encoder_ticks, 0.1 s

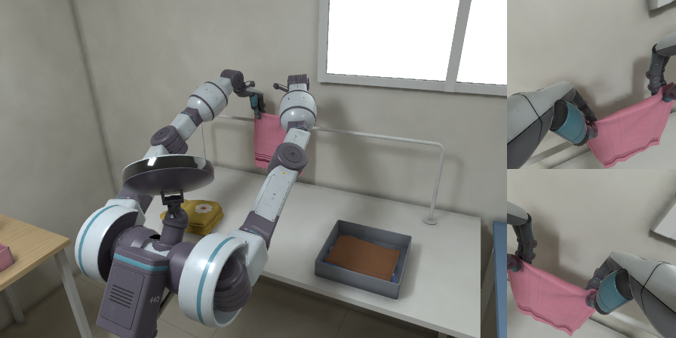R joints 140 1 -62 23 64 -72 24, 1080 -7 1203, 7 21 -98, 100 0 8, 0, tips 21 50 152, 30 67 154, 6 68 153. L joints 141 16 -74 30 80 -71 18, 1079 180 1203, 7 -21 -98, -100 0 -7, 0, tips 21 -48 153, 30 -68 154, 6 -65 154. Torso joints 292. Base. Camera -554 -666 1816, 79 43 -44, 46 -89 -4
3643,2060,1348,2310,2775,1230,2325,0,21,50,152,30,67,154,6,68,153,3657,2232,1211,2392,2954,1239,2253,0,21,-48,153,30,-68,154,6,-65,154,292,0,0,2048

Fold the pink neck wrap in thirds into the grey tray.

3638,2070,1345,2335,2771,1228,2337,0,23,57,150,30,61,152,6,67,153,3658,2242,1199,2410,2962,1244,2263,0,21,-52,152,30,-66,154,6,-62,153,291,0,0,2048
